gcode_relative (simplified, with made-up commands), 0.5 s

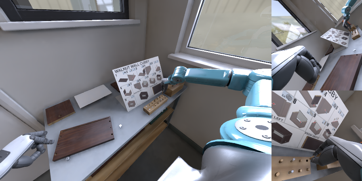R 480 -527 866, 0 -1 -100, 86 -51 0, 0, tips 15 38 125, 18 56 125, 6 44 66. L 466 131 939, 40 -41 -82, -58 58 -57, 0, tips 21 -44 80, 18 -46 124, 6 -44 75. Base. Head -35 39. Camera 168 -49 1301, 63 -45 -63, -58 -82 0

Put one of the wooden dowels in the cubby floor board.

T1 G91 G1 X4.9 Y12.9 Z11.9 A0.5 B0.6 C2.5 S0.0
